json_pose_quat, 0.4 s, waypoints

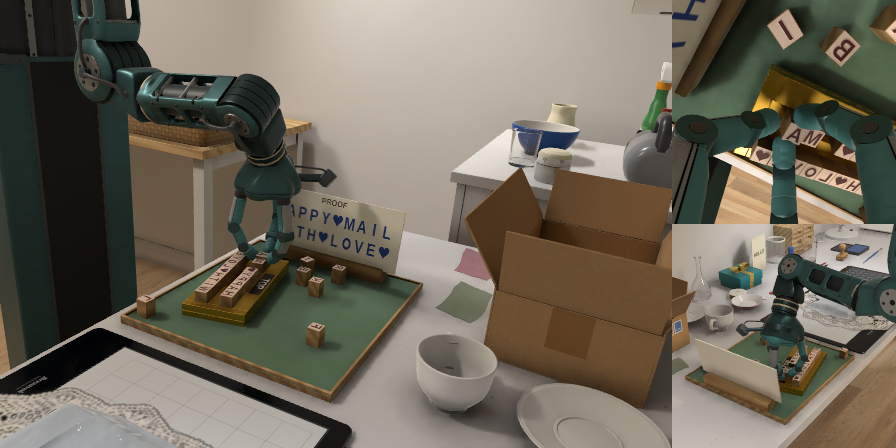R 331 110 48, 1 -2 -100, 39 -92 2, 15, tips 0 -12 150, 15 9 152, -15 9 152. Base. Camera 923 -443 399, -60 72 -35, 75 65 8
{"arm": {"position": [0.331, 0.110, 0.048], "rotation": [0.008, 0.980, 0.198, 0.002], "gripper": 0.015, "thumb": [0.000, -0.012, 0.150], "index": [0.015, 0.009, 0.152], "middle": [-0.015, 0.009, 0.152]}, "base": [0.000, 0.000, 0.000]}

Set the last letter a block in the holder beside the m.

{"arm": {"position": [0.338, 0.094, 0.048], "rotation": [0.010, 0.980, 0.198, 0.002], "gripper": 0.000, "thumb": [0.000, -0.013, 0.150], "index": [0.008, 0.004, 0.149], "middle": [-0.008, 0.005, 0.149]}}
